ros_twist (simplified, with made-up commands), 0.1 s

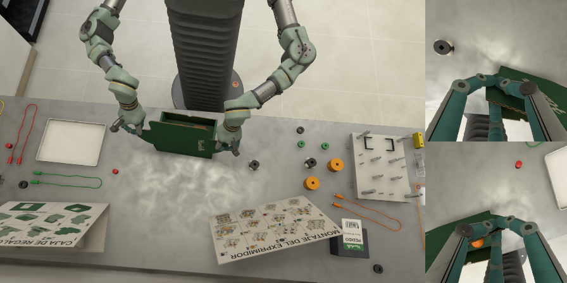R 658 -169 201, 30 0 -96, -73 -65 -23, 2, tips 0 -5 145, 9 3 145, -10 6 146. L 656 169 174, 24 -8 -97, 74 -64 24, 2, tips 0 6 145, 10 -4 144, -8 -6 147. Base. Camera 950 150 1149, -30 -3 -95, -16 99 2

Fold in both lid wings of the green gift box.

right_twist: {linear: {x: 0.000, y: 0.000, z: 0.000}, angular: {x: 0.00, y: 0.00, z: 0.00}}
right_gripper: {position: 0.000}
right_thumb: {thumb_x: 0.000, thumb_y: 0.000, thumb_z: 0.000}
right_index: {index_x: 0.000, index_y: 0.000, index_z: 0.000}
right_middle: {middle_x: 0.000, middle_y: 0.000, middle_z: 0.000}
left_twist: {linear: {x: 0.000, y: 0.000, z: 0.000}, angular: {x: 0.00, y: 0.00, z: 0.00}}
left_gripper: {position: 0.000}
left_thumb: {thumb_x: 0.000, thumb_y: -0.010, thumb_z: -0.003}
left_index: {index_x: 0.015, index_y: -0.011, index_z: 0.016}
left_middle: {middle_x: 0.000, middle_y: 0.000, middle_z: 0.000}
cmd_vel: {linear: {x: 0.000, y: 0.000}, angular: {z: 0.00}}
